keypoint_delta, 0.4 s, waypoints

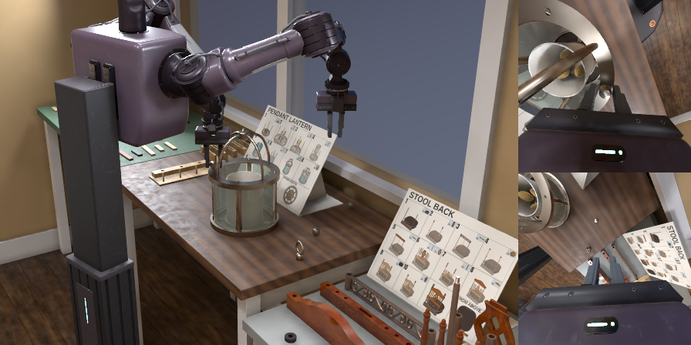R 220 622 1812, 0 100 0, 100 0 1, 18. L -146 787 1985, 0 100 0, -100 0 5, 30. Base. Camera 990, 0 38 92, 100 0 0

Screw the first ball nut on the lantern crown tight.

R500500500 L499501501519500458482501540 B500500500
